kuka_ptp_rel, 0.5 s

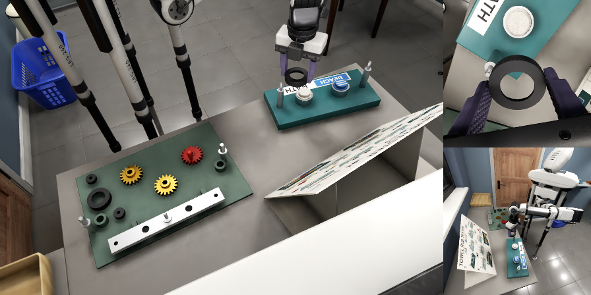R joints -51 110 82 119 68 88 -154, 639 -87 992, 0 0 -100, 100 -9 0, 60. Torso joints 610. Camera 770 -746 1580, -31 51 -80, 91 39 -10

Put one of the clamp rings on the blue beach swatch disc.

PTP_REL {A1 -2.12, A2 -1.76, A3 7.21, A4 -14.72, A5 3.53, A6 -0.58, A7 -6.24}
GRIP(52.2)
